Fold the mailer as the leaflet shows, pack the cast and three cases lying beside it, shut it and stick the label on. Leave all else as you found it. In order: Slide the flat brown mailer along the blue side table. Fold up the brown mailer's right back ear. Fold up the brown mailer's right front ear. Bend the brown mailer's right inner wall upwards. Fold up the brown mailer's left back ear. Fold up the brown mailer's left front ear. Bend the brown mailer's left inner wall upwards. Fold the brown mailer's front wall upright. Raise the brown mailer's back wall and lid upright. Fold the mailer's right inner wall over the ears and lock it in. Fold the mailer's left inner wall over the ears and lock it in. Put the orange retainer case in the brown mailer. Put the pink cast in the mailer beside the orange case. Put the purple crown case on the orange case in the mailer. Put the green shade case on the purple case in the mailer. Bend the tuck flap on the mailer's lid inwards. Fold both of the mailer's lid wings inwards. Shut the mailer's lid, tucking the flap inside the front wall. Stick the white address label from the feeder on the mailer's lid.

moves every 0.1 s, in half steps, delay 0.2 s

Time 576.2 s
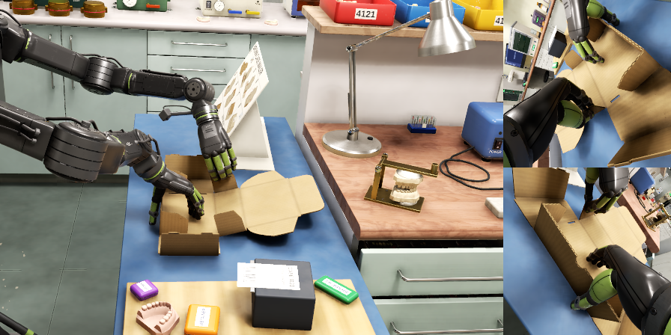C525 R467690575501600496585501552089t515494625i521597625m504598625r487598622l472598605e434614494 L491679615542591506486500599000t514461624i524449625m504448625r487448622l472450609e404637667

L481512496504500466500
Rt500503500 L478514497504500469500
L478518497504500469500i499515493
Rt500501500m501512501 L473524496504500473500
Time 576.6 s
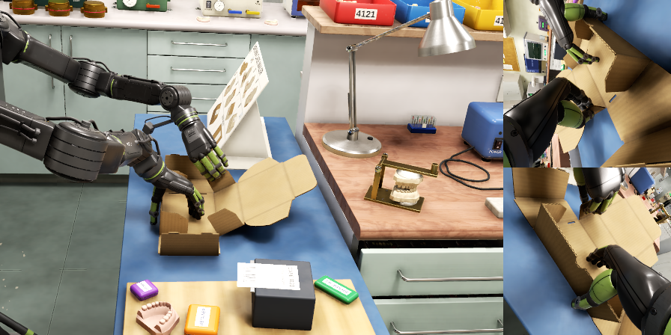C525 R467690575501600496585501552085t515497624i521597625m504598625r487598622l472598605e434614494 L488679614563577509486500599000t513461624i520449625m504448625r487448622l472450609e394643674

L467532495502500482500
L473532496501500491500i501514494
Rt500499500m501512502
Lt511468483i500515493m501506497r501506497
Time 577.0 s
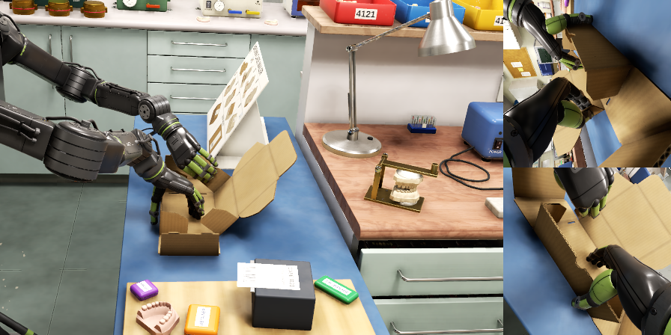C525 R467690575501600496585501552085t515498624i521597625m504598625r487598622l472598605e434614494 L483681613575565510487500599000t512460623i520448625m504448624r487448621l472450609e386648677

Li496518491
Rm502511501 Li494519490
Lt511467483i493520489m500505498r501504498
Rt499500500 Li497517492
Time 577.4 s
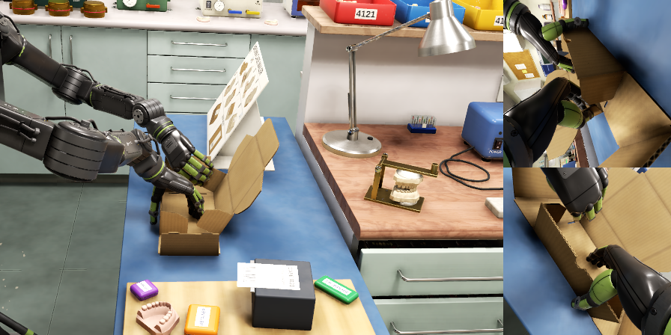C525 R467690575501600496585501552086t515497624i521597625m504598625r487598622l472598605e434614494 L482682613576565510487500599000t512461624i522449625m504448624r487448621l472450609e385648677

L498520503i499515493
L489530502
L483540500t513467482
L487542501502498497500t515467482i503511495r501504498l501502499
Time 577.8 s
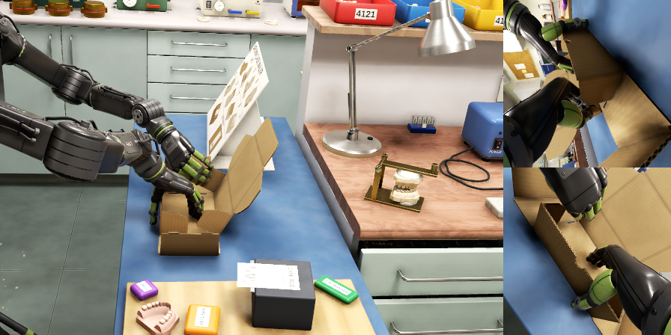C525 R467690575501600496586501552087t515496624i521597625m504598625r487598622l472598605e434614494 L481683612575565510487501599000t511461623i517449625m504448625r488448621l472450609e384649677

Rm501510502 L491544503502498489500
L495546504502498487500i503513494
L498542506502500487500t514468483i501516492r500503499l500503499
Rt499501501 L498542506t506470485i499517492m501508496r500501500l500503499
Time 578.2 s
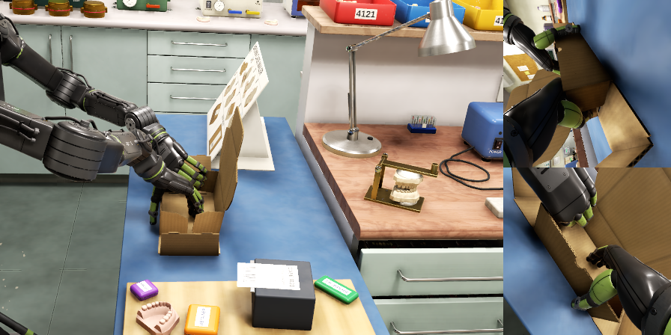C525 R467690575501600496586501552088t515495624i521597625m504599625r487598622l472598605e434614494 L479686612582557510487501599000t513460623i520448625m504447625r488448620l473448610e379653676

Rm502508502 L497544508
Rt498503501m502507502
L497542508502498497500
Rt499506501m502506502
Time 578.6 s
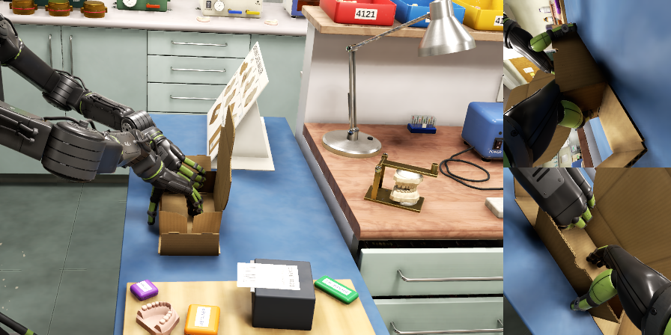C525 R467690575501600496586501552091t515492624i521597625m504600625r487598622l472598605e434614494 L479686611582556510487501599000t513460623i522448625m505448625r488447621l473448609e379653676

hold
R497530493t499506501m502505502
R487506491
R478478490m502503501
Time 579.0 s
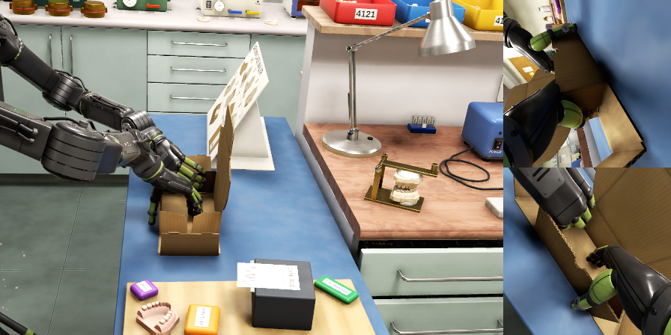C525 R466690575501600496586502552088t515497625i521597625m504602626r487598622l472598605e434614494 L479686611582556510487501599000t513460623i522448625m505448625r488447621l473448609e379653676

R471452492t499502500
R475424495497498508500t500498500m500495499e501446484
R481406496m499494499e500438486
R489406498e499440487
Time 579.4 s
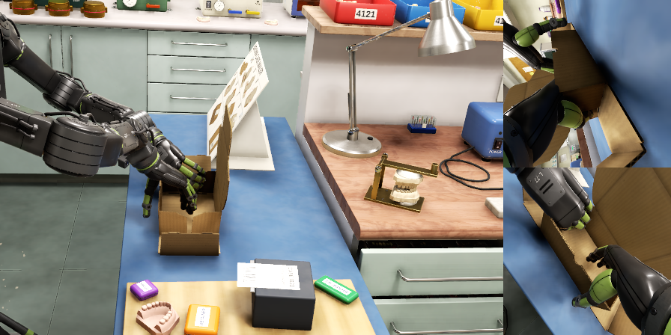C525 R461678573495600493585508552086t514498625i521597625m505602626r487598622l472598605e434607491 L479686611582557510487501599000t512460623i522448625m505448625r488447621l473448609e378654676

R496442499t501499499m499497499
hold
hold
Rt500499500
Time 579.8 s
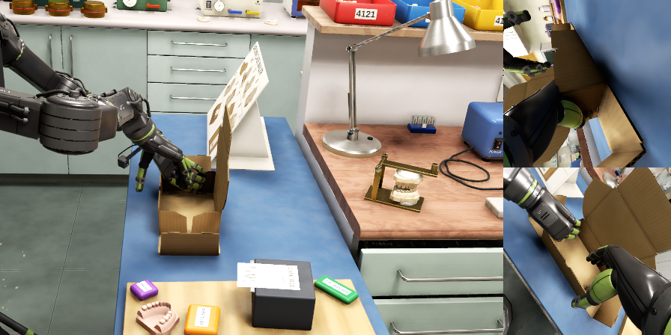C525 R459668573494600493585508552085t515497624i521597625m504597625r487598622l472598605e434599489 L479686611582557511487501599000t512460623i522448625m505448625r488447621l473448609e378654676

hold
hold
R503502502
R505504503
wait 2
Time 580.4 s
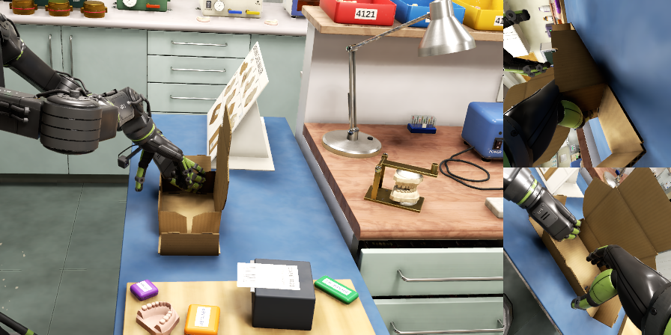C525 R460668573494600493585509552086t515496624i521597625m504597625r487598622l472598605e434599489 L479686611582557510487501599000t512460623i522448625m505448625r488447621l473448609e378654676

hold
R511498481502484497500t500512500i500488500m500488500r500489500l501492503
R519496462506470492500
R524494451505464489500t500511500i501489500m500488500r500489500l500493503
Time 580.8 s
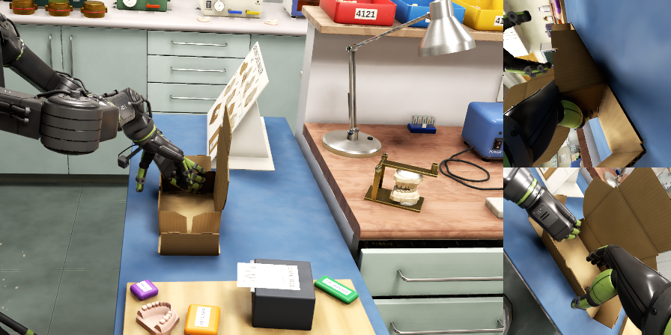C525 R461668572495600493583508556082t515498625i520594626m504595625r487596622l472597606e433599487 L479686611582557510487501599000t512460623i522448625m505448625r488447621l473448609e378654676

R524496451504462491500t500510500i501489500m500488500r500489500l500486501
R526496452506462492500t500511500i500488500m500488500r500488500l500486501
R523496453506464492500t500510500i500494500m500495500r500490500l500489500e467486453
R523496453504464491500t500503500i500495500m500495500
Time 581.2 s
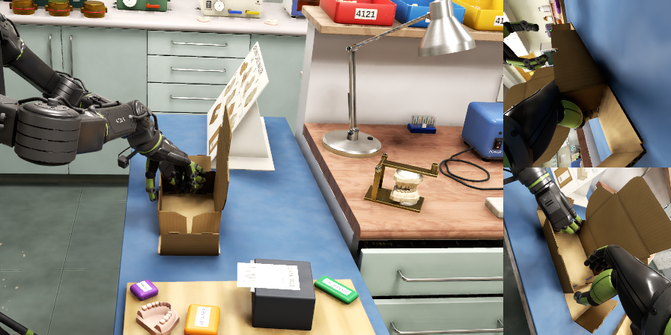C525 R466667561504600497565500576050t515513625i521578626m504578625r487580622l473580610e426598474 L479686611582557510487501599000t512460623i522448625m505448625r488447621l473449609e378654676

R524496454505462489500t501507499i500494499m500497499l500498500
R524500454505462489500t500502500i500498500m500497500
R524498454505462489500t501512498i500494499m500497499
R523502455504462491500t499500500i500502500m500500501
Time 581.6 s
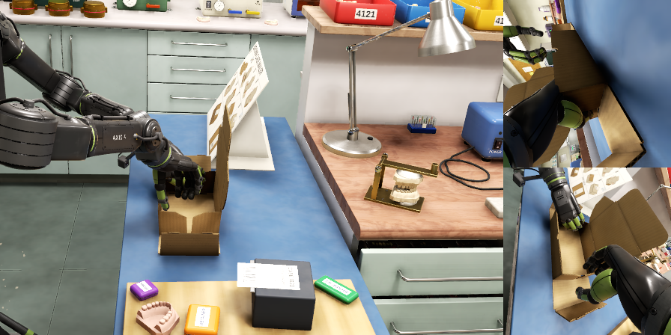C525 R471666550512599504539491592037t515521624i521572625m504573625r487574622l472576609e420596466 L479686611582557511487501599000t512460623i522448625m505448625r488447621l473449609e378653676

R523508455504462491500
R524512458507462490500
R523512460507462490500
R524514461505460489500t500499500
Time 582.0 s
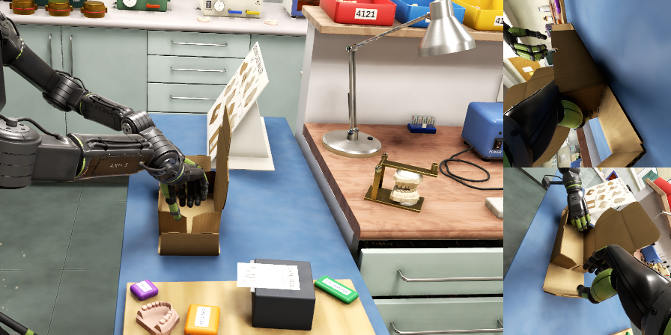C525 R476668540517598513512485598037t515521624i521573625m504573626r487574622l472576609e416604462 L479686611582557511487501599000t512460623i522448625m505448624r488447621l473449609e378653676

R523514463504464491500
R514508480503478495500
R505502496
R503500502498498499500
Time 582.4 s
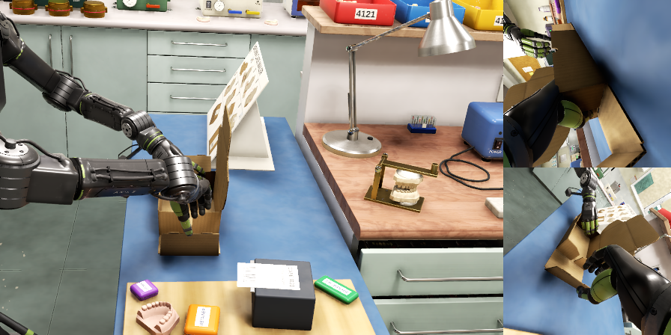C525 R479670534518596520491482598038t515521624i521573625m504573626r487574622l472576609e416610463 L479686611582557510487501599000t513460623i522448625m505448624r488447621l473449609e378653676

hold
hold
Re500508500
Re497522501
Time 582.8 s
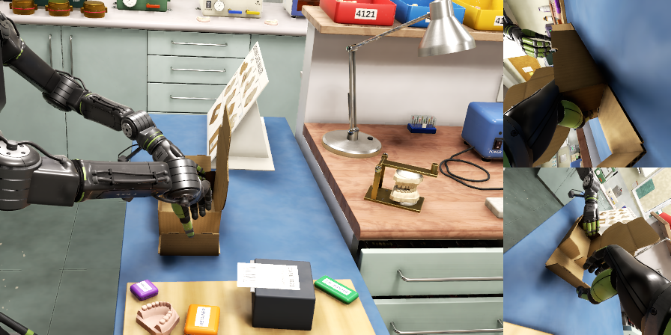C525 R480670534519596519490482598038t515521624i521573625m504573626r487574622l472576609e416610463 L479686611582557511487501599000t513460623i522448625m505448624r488447621l473449609e378653676

Re494532501
Re493534503
Re491538503
Re491540506
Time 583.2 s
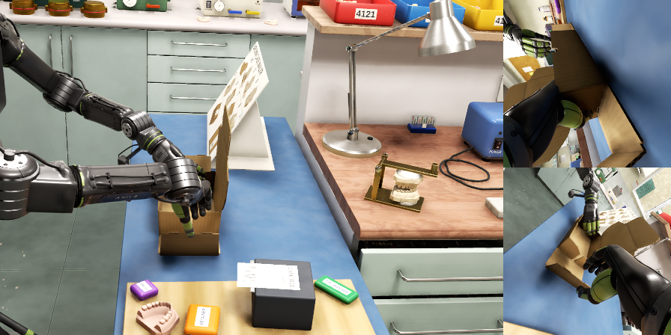C525 R480670534519596519490483598038t515521624i521573625m504573626r487574622l472576609e414616463 L479686611582557511487501599000t513460623i522448625m505448625r488447621l473449609e378654676

Re493536507
Re494534508
Re494530508
hold
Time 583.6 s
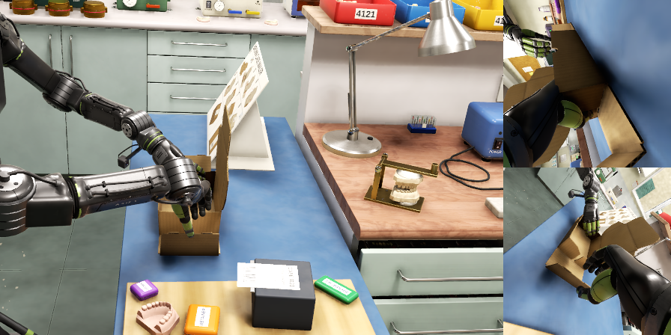C525 R480670534519596519490483598038t515521624i521573625m504573626r487574622l472576609e413624465 L479686611582557510487501599000t512460623i522448625m505448625r488447621l473449609e378654676

hold
hold
R503522507
R502542511
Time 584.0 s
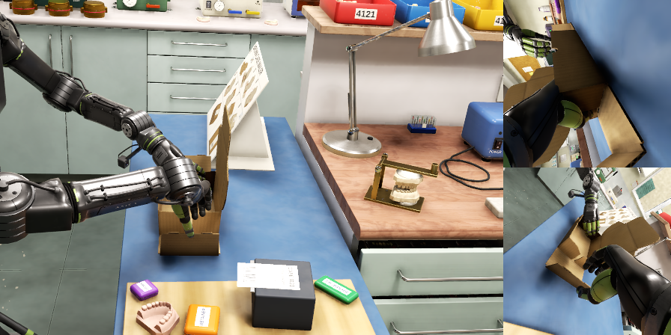C525 R480671534519596519490483598038t515521624i521573625m504573626r487574622l472576609e412626465 L479686611582557510487501599000t513460623i522448625m505448625r488447621l473449609e378653676

R501554513
R501546513
R500530510
hold
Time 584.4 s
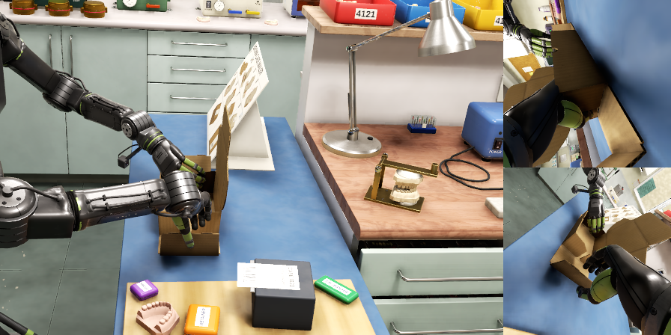C525 R479680536519596519490483598038t515521624i521573625m504573626r487574622l472576609e412630468 L479686611582557510487501599000t513460623i522448625m505448624r488447621l473449609e378653676

hold
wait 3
R503498502
hold
hold
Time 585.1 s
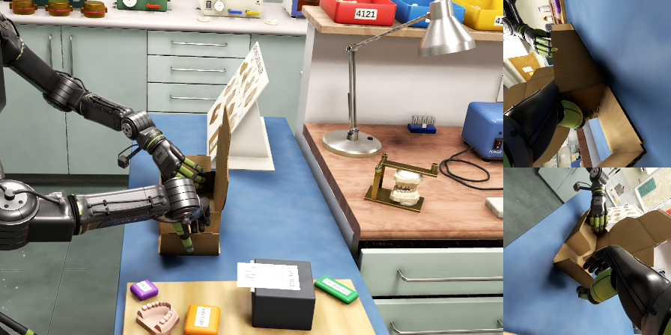C525 R480681536519596519490483598038t515521624i521573625m504573626r487574622l472576609e412631468 L479686611582557510487501599000t513460623i522448625m505448625r488447621l473449609e378653676

hold
Rt500504500i500496500m500494499r500494500l500496500
hold
R501500503t500504500i500496500m500494499r500494500l500496500
Rt500504500i500496500m500495500r500494500l500495500
Ri500496500r500494500l500495500
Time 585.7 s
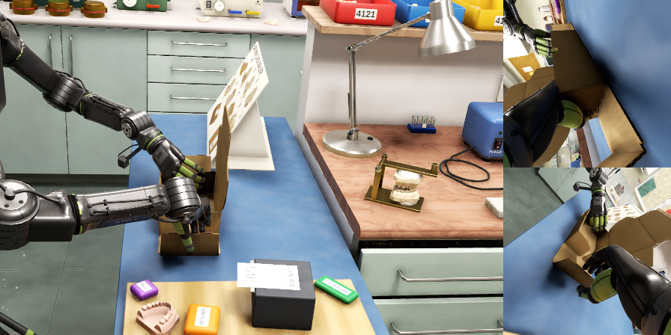C525 R480681536519596519490483598030t515524624i521570625m504568625r487569622l472572609e413631468 L479686611582557510487501599000t513460623i522448625m505448625r488447621l473449609e378653676

Rt500503500i500496500m500496500r500494500l500495500
Rt500504500i500496500m500496500r500494500l500494500
Rt500504500i500496500m500496500r500494500l500494500
Rt500504500i500496500m500496500r500494500l500494500
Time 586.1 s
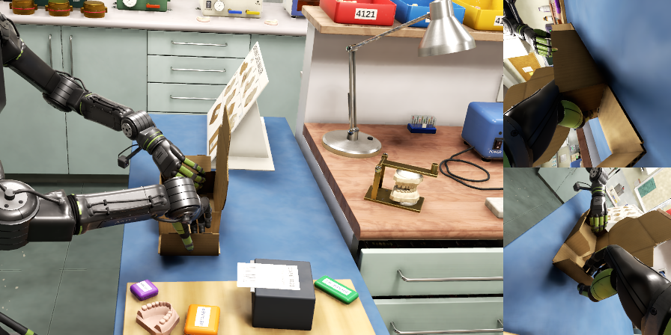C525 R479681536519596519490483598022t515527624i521565625m504563625r487562622l472566609e412631468 L479686611582557510487501599000t513460623i522448625m505448625r488447621l473449609e378653676

Rt500504500i500496500m500496500r500494499l500494500
Rt500504500i500496500m500496500r500494499l500494500
Rt500504500i500496500m500496500r500495500l500494500
Rt500504500i500496500m500495500l501495500
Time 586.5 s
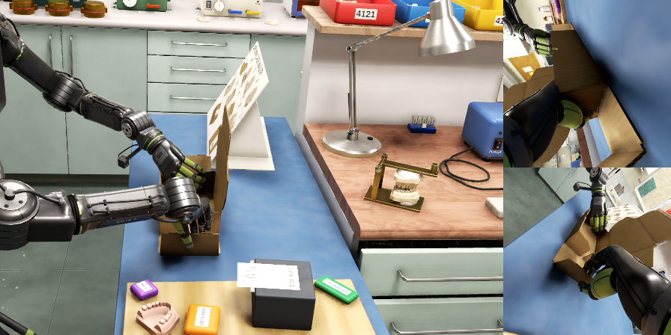C525 R479681536519596519490483598012t515532624i521560625m504558625r487555622l472559610e412631468 L479686611582557510487501599000t513460623i522448625m505448625r488447621l473449609e378653676

Rt500504500i500495500m500495500
Rt500504500i500495500m500495500
Rt499500500i500495500
Rt500503499i500499499m500500499r500497499l500497500
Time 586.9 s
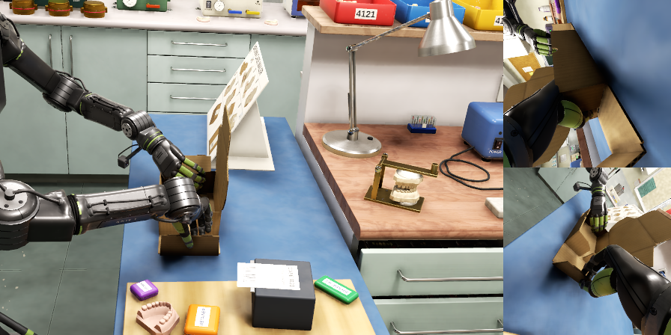C525 R479681536519596519490483598002t515536625i521554625m504552625r487551622l473553610e412631468 L479686611582557510487501599000t513460623i522448625m505448625r488447621l473449609e378653676

Rt501510496i500497498m500498498
Rt502517494i499495497m500497498
Rt502518493i499494497m500496498r501497499
Rt502516494
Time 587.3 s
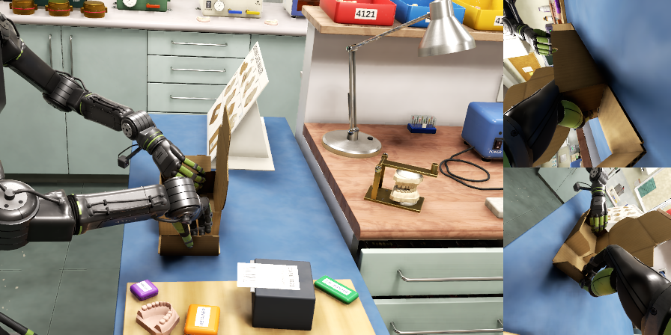C525 R479681536519596519490483598000t515538624i521552624m504552625r487550622l473550610e412631468 L479686611582557510487501599000t513460623i522448625m505448624r488447621l473449609e378653676

Rr501496498
Rt501515495i500494498
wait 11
R500486510496502499500
R500464524484502499500
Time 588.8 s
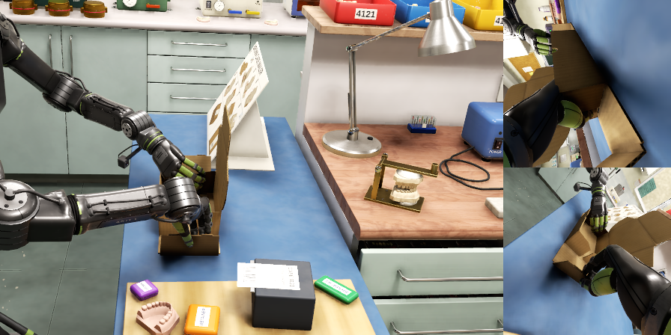C525 R479681536519596519490483598000t515538624i521552624m504552625r487550622l473550610e413631468 L479686611582557510487501599000t513460623i522448625m505448625r488447621l473449609e378653676

R498448538474500499500
R497448547471500497500
R497454554471500497500t501516494i500496498e543458529
R496462558471502497500r502494497l500499499e547464542
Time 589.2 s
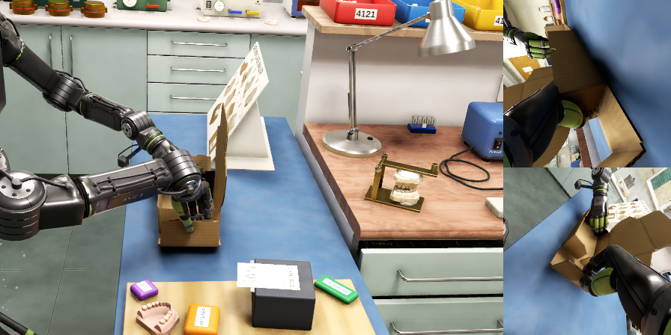C525 R479671543521598501490502599000t515538624i521551624m504552625r487551622l472551610e418625471 L479686612582557510487501599000t513460623i522447625m505448624r488448621l473450609e378653676

R495470564472502498500i500497499e545470551
R494478569472502498500t502517494l501499499
R495486571475500497500i499498500l502497499
R493494573477500499500i499498499
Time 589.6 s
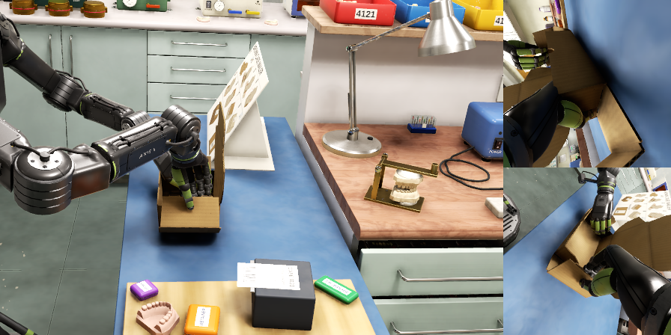C525 R478665555523595480490523597000t515537624i521551624m504552625r488552623l472552610e427618481 L479686611581557510487501599000t513460623i522447625m505448624r488448621l473450609e378653676

R496498558482502498500
R497500532
R500502510
hold
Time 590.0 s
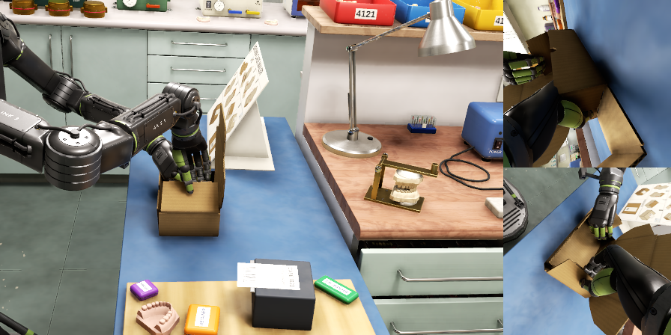C525 R477664564524592470491533594000t515537624i520551624m504552625r488553623l472552610e433615493 L479686611581557511486500599000t513460623i522447625m505448624r488448621l472449609e378654675

hold
hold
R502500497503500499500t501509497i500499499m500498499r500496498l501499499
R503500488506500502500t499500500i500499500m500500501r500500501l500501500
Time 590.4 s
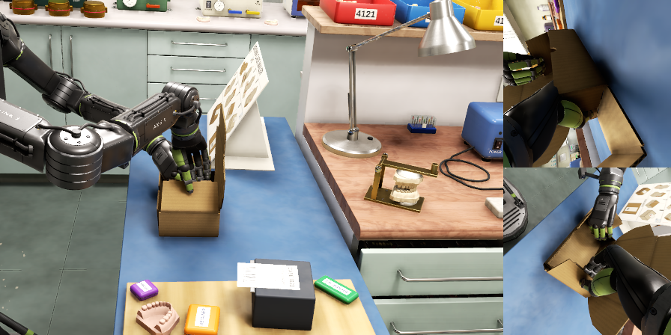C525 R477664564524592471490532594000t515537624i520551624m504552625r488553623l472552610e433615493 L479686611581557511486500599000t513460623i522447625m505448624r488448621l472449609e378654675

R504498483509502501500t500498500i500502500m500502500r500502500l500502500
R503492485512502501500t500496500i500504500m500504500r500505500l500504500
R503476488522500500500t500490499i500512500m500516501r500511499l500514500
R504466491532500500500t501477499i500523501m500524500r501525499l500522500
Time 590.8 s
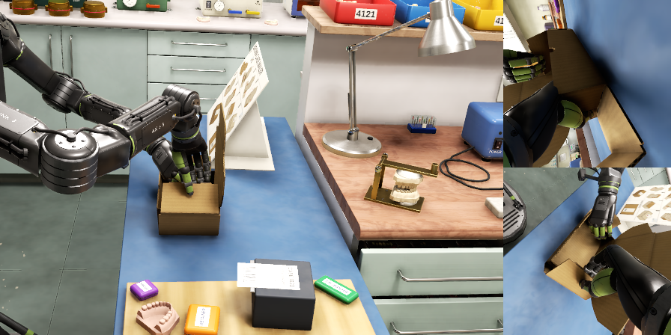C525 R477663561523595478490525596007t514533625i521554624m504555625r487556623l472555610e431616488 L479686611581557511486501599000t513460623i523447625m505448624r488448621l473450609e378654675

R508470478537500499500i500522502r501519499l500524500
R510480464539500500500t500488500i500515501m500513499r501510499
R511492449539500500500t500498500r500505499l501508499
R514502441539500500500i500502500m500502500
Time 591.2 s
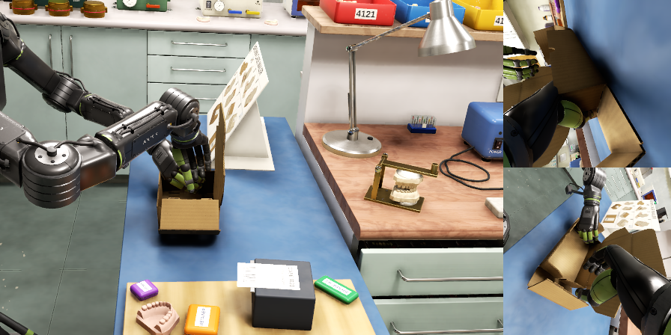C525 R478658557523597501491502600049t515513624i521577626m504577625r488577622l472579610e425619478 L479686611581557511486501599000t513460623i523447625m505448624r488448621l473450609e378654676

R514506437539500500500
R515508440539500500500i500501500
R515516447534500499500e460526473
R515526457533502498500
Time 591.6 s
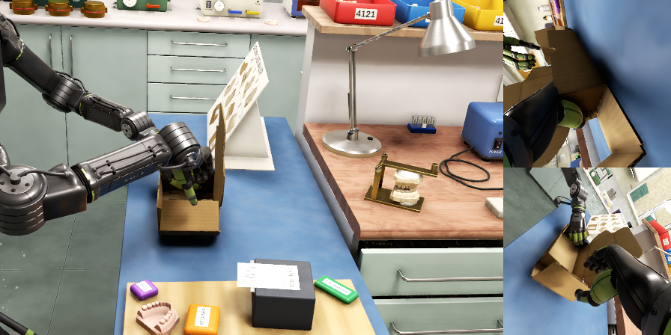C525 R481658545524593529491473596050t515514624i521579626m504579625r488580622l473582609e414626467 L479686611581557511486501599000t513460623i523447625m505448624r488448621l473450609e378654676

R513540470529502496500
R509552480527502496500
R509556487524504497500
R508554491522504496500
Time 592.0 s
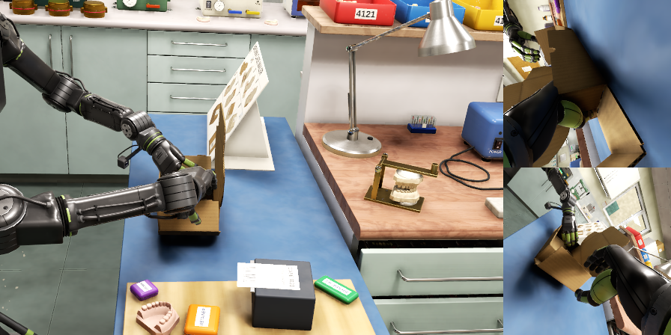C525 R483666538526584548491452587051t515514624i521579626m504579625r488580622l473582609e408634466 L479686611581557511486501599000t513460623i523447625m505448624r488448621l473450609e378654676

R506546502518502498500
R503538514514502500500
R500528524510502500500
R499520533510502500500e500518514
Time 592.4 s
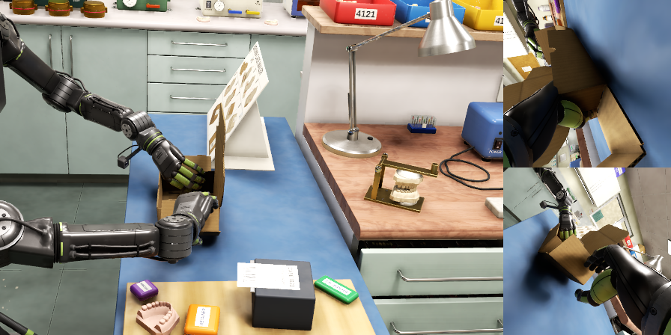C525 R484676538529575560493439579050t515514624i521579626m504579625r488580622l473582609e406642471 L479686611581557511486500599000t513460623i523447625m505448624r488448621l472449609e378654676

R498510542511502498500
R495502550511504495500
R494496554508508491500i501500500
R494494554503512488500
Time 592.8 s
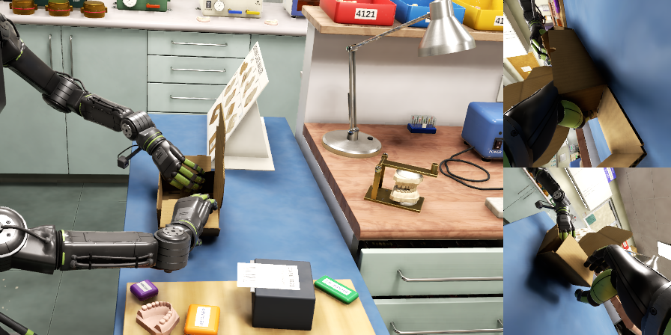C525 R483677547532569565493433574050t515514624i521579626m504579625r488580622l473582609e405647474 L479686611581557511486500599000t513460623i522447625m505448624r488448621l472449609e378654675

R494488552500514486500
R493486549499514484500
R496492548493512485500
R498500545489512485500e501498498
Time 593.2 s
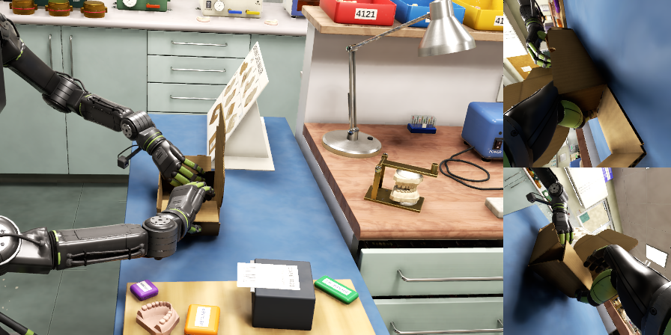C525 R482675556544565562493434575051t515513624i522579626m504579625r488580622l473582609e401651475 L479686611581557511486500599000t513460623i523447625m505448624r488448621l472449609e378654676

R501510534480510484500
R501522523471510482500
R502530518465508483500t501502501i499500500
R501532516466506486500
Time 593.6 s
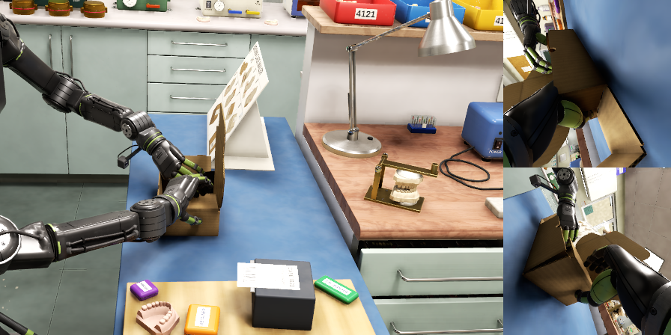C525 R482677563557567548492446584052t515513624i522579626m504579625r488580622l473582609e402649473 L479686611581557511486500599000t513460623i522447625m505448624r488448621l472449609e378654675

R502520511478504492500t501503501
hold
Rt501503500
hold
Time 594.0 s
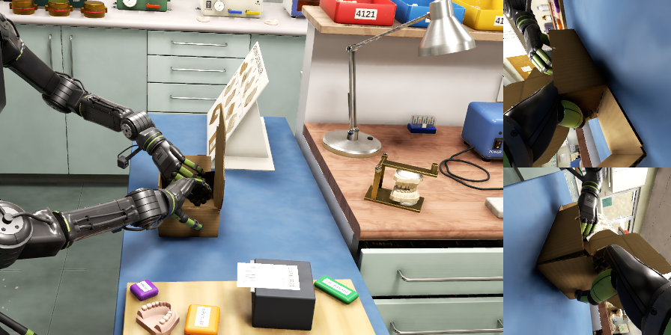C525 R482681564563569535491461592051t515514625i521580626m504579625r488580622l473582609e407642471 L479686611581557512486500599000t513460623i522447625m505448624r488448621l472449609e378654675

Rt501501499m500495500r500495500l500495500
R503504502496500499500
R503506502489500498500m500495500r500495500l500495500
R503506502488500497500m500495500r500495500l500495500
R503506499488502497500m500495500r500495500l500495500e522464493
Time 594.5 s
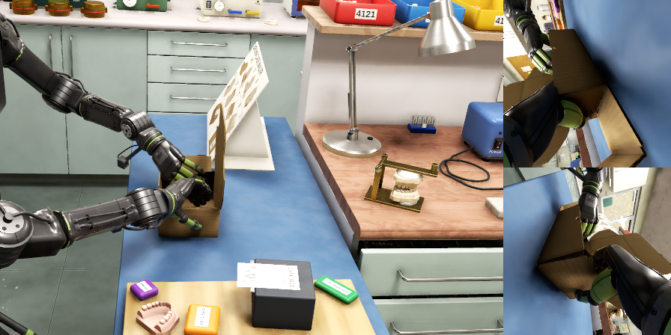C525 R482682563563570533491464593049t515514624i520580626m504575625r488575622l473577609e408640471 L479686611581557512486500599000t513460623i522447625m505448624r488448621l472449609e378654675

R503506499488502497500m500495500r500495500l500495500
R503504499486500495500t500501500m500499500r500498500l500498500
R503506499486500495500t500508499i500496499m500498499
R503506499486502495500t500508500l500501500
